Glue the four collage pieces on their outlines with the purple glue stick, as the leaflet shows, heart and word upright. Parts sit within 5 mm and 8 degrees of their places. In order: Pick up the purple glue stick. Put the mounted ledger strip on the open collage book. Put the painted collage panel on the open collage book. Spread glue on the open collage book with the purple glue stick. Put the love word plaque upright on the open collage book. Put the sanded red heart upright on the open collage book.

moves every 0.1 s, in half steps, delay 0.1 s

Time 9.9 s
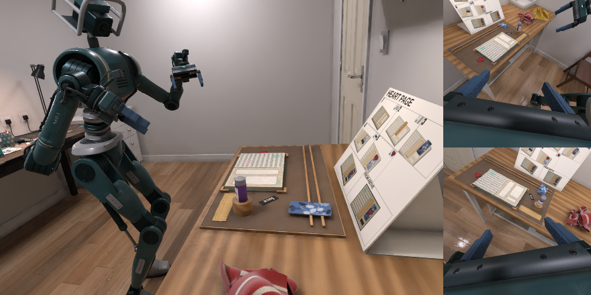C518 R444540426575567504536466413110e353559437 L462525545521559422403504477110e423549629

hold
B501499499
B502496497
B504491495
B507486493
B509482490
B511478487
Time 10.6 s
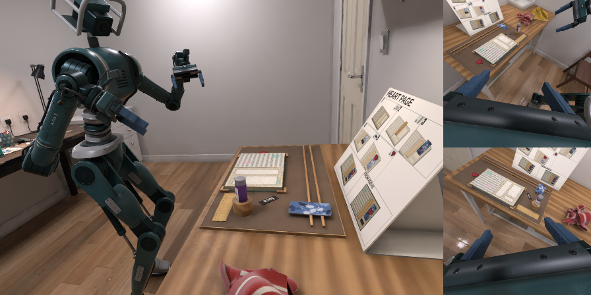C518 R444540420575566503534466412110e354559432 L464525539519559422402504479110e428549622

B513475485
B515472484
B516469483
B517466481
B517464479
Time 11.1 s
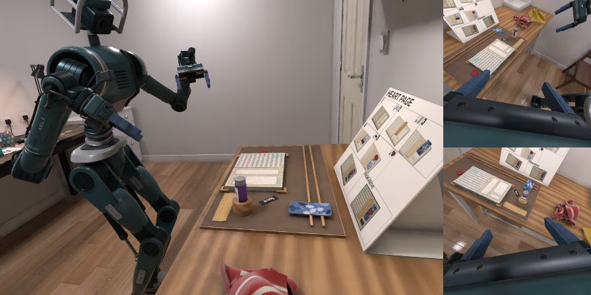C518 R445540401575567499529466411110e356559417 L472525519515559421401504485110e441549603

B518463478
B519462478
B519461478
B519461478
B518463479
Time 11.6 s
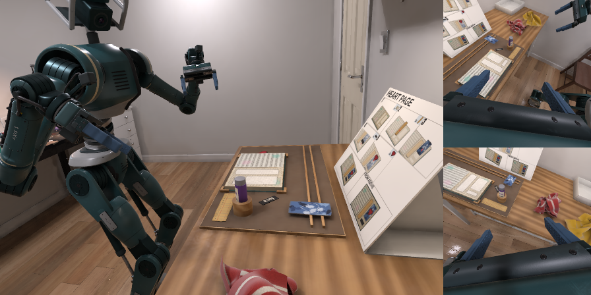C518 R444540374574567492521466408110e356559398 L480525489508559420400504493110e457549575

B518464479
B517466480
B516468481
B515470483
B514473485
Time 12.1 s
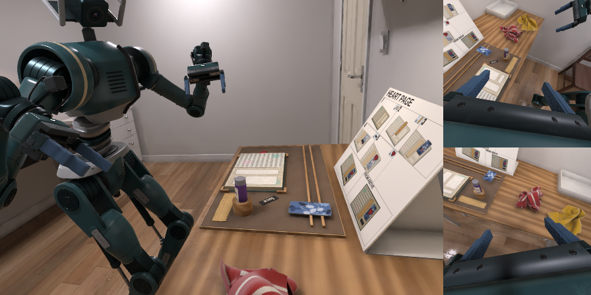C518 R440540350573567487514466407110e355559381 L486525462502560420400504500110e468549551

B512477487
B509481489
B507485491
B506489494
B504494497
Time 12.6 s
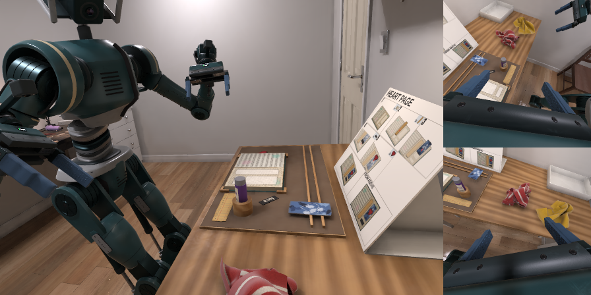C518 R438540336573566484510466407110e354559372 L488525446498560420400504505110e474549537

hold
hold
hold
hold
hold
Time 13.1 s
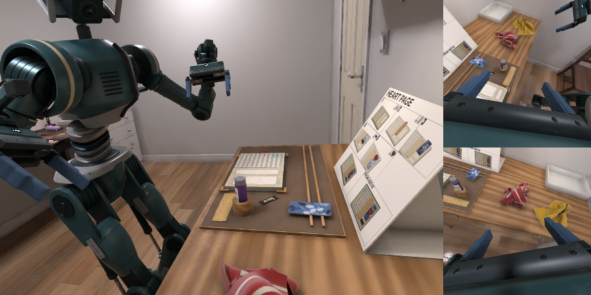C518 R438540336573567484510466407110e354559371 L488525445498559420400504505110e474549536

R500506500e500506500 L500506500e500506500
R500520500e500520500 L500520500e500520500
R500538500e499536501 L500538500e499536501
R500548500e499546504 L500548500e497546503
R500554500e499548510 L500554500e494550503
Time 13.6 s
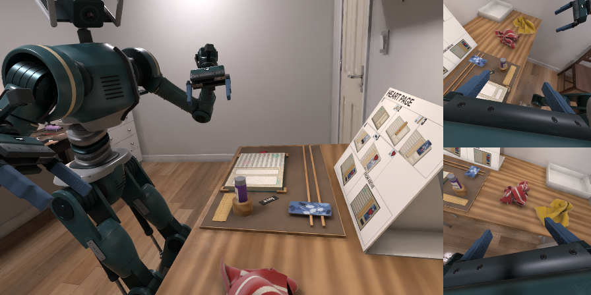C518 R438546335573567483510466407110e354566372 L488531445498559420400504505110e474556537

R500548500e500544506 L500548500e496546501
R500540500e500540500 L500540500e500540500
R500536500e501538496 L500534500e504538499
R500528500e503536489 L500526500e510534496
L500512500
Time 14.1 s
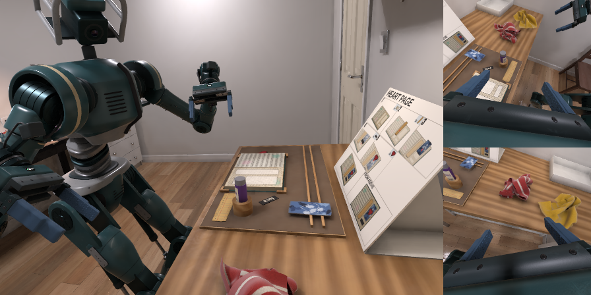C518 R438558335573567484510466407110e354577372 L488542445498559420400504505110e474567537

hold
hold
hold
hold
E503501
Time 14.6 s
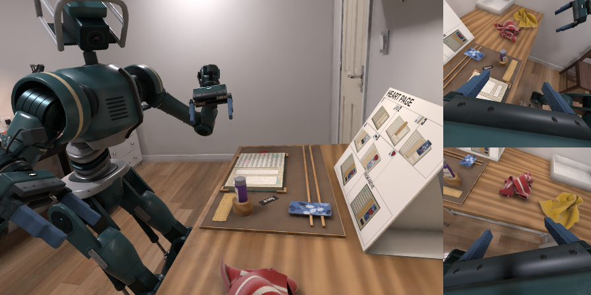C518 R438558335573567483510466407110e354577371 L488543445498559420400504505110e474568536

E521504
E551510
E583516
E601520
E600520
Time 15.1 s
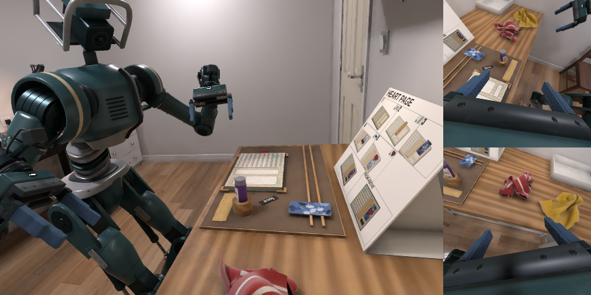C518 R438558335573567484510466407110e354577371 L488543445498559420400504505110e474568536

E577515
hold
hold
hold
hold
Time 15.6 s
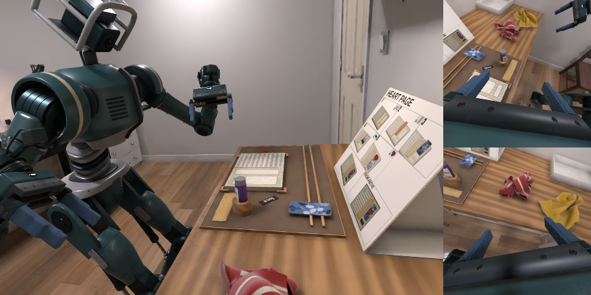C518 R438558335573567484510466407110e354577371 L488543445498559420400504505110e474568536

hold
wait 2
R516500498502496500492 L513500509500496500500
R536500495504492501500 L528500522502490501500
R557500498507486502492 L545502538502484501500
R573502504509480502492 L557504554502478501500
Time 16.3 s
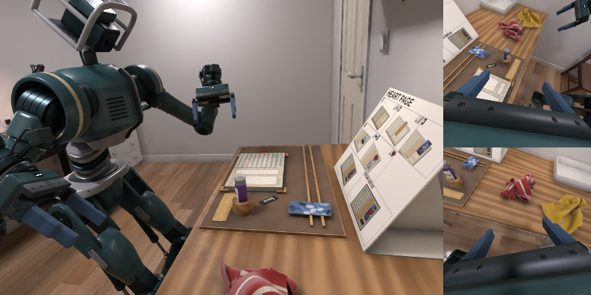C518 R445559335573568490516469406099e358575365 L494543449503560420400503498110e474567540

R585502518511478501492 L562508567503472503500
R589504533511476501492 L562512575505468503500
R584506553511476501492 L558520582505468503500e468500552
R577506567513476501492 L550524584505468503500e461504551
R568506580513478501492 L542526582505468503500e459502550
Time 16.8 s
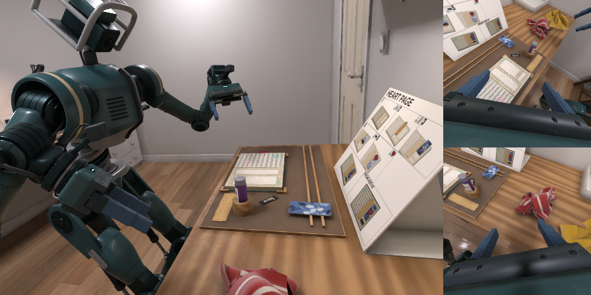C518 R467560345571569513537479409078e370569351 L510547470523563426404501470110e466566554

R562508589511478501492 L535526574505470503500
R555508595511476501492 L525524558505476503500
R551510596513476501492 L515520542502482501500
R551512596513476501492 L508512523
R553516596513474501494 L503506512502496500500
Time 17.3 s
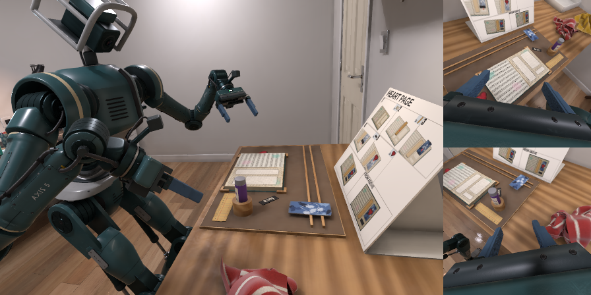C518 R482563370565568534555489417059e384567346 L516552484536565433412500453110e458566563

R558520589513474501500
R560524582515474500500 L500500500
R557528570513476501500
R550528558511480501500
R535524541506486500500
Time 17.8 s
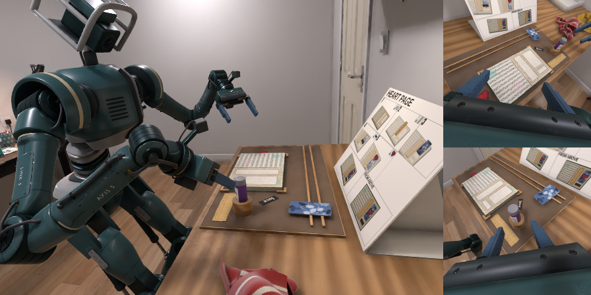C518 R497570389553565554572499431056e403572351 L516553484536566434412500452110e458566563

R520520524504492499500
R511512510
R505506503
hold
hold
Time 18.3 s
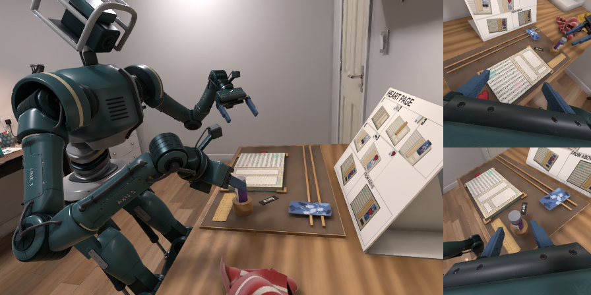C518 R500573392552564557574500433056e405573353 L516553484536566434412500452110e458566563

hold
R506506509500500500494
R513514517
R520522524
R525526527
R526530530
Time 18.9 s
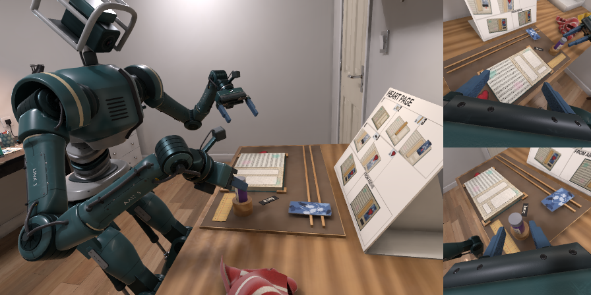C518 R503577396552564557574500433050e409575357 L516553484536566434412500452110e458566563

R525530527
R520524522
R515518519
R511512512
R505506505
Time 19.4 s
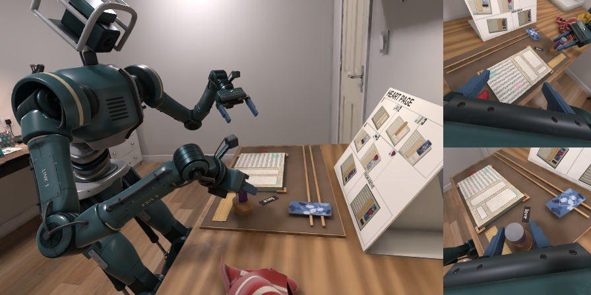C518 R509583402552564557574500433050e412577361 L516553484536566434412500452110e458566563

hold
hold
R500500500500500500492
hold
R500500500500500500492
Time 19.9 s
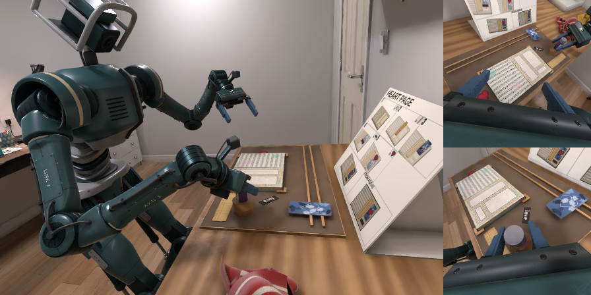C518 R509584402552564557574500433042e412577361 L516553484536566434412500452110e458566563

R500500500500500500492
R500500500500500500492
R500500500500500500492
R500500500500500500492
hold
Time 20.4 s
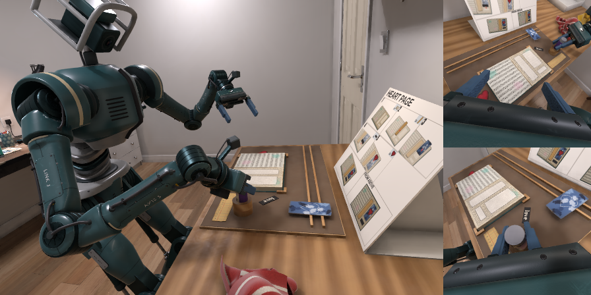C518 R509584402552564557574500433029e412577361 L516553484536566434412500452110e458566563

R500500500500500500492
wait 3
R500490500
R500478500
R500464500
R501454504
R503450512
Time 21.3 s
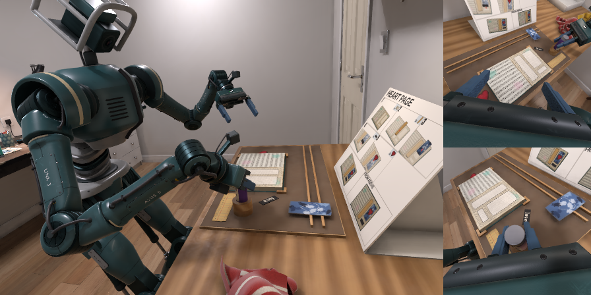C518 R509578402552564557574500433029e415575360 L516553484536566434412500452110e458566563

R508452523500498500500
R514462546500496500500
R519474565500496500500
R525486582500496500500
R528496592500496500500
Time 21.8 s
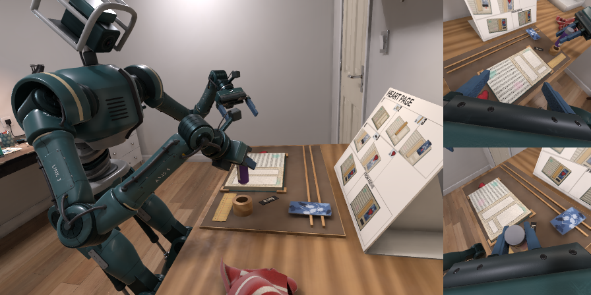C518 R513568414550564558576500435029e426573365 L516553484536566434412500452110e458566563

R529504596500496500500
R529510596502496500500
R529514596502494500500
R528518592500494500500
R525520580
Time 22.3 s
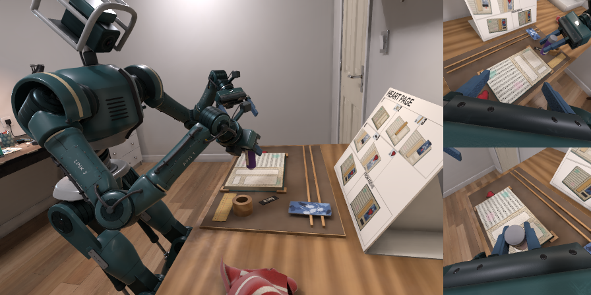C518 R521570440547563561579501439029e437574381 L516553484536566434412500452110e458566563

R519524567500498500500
R511522545
R506516525500498498500e505498511
R503510512
R503504503500500500500
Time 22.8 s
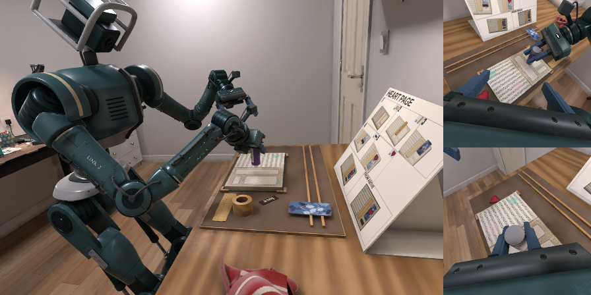C518 R525576453546564562580500440029e440574387 L516553484536566434412500452110e458566563

hold
hold
hold
R498510499500500500490
R496522499
R496526499
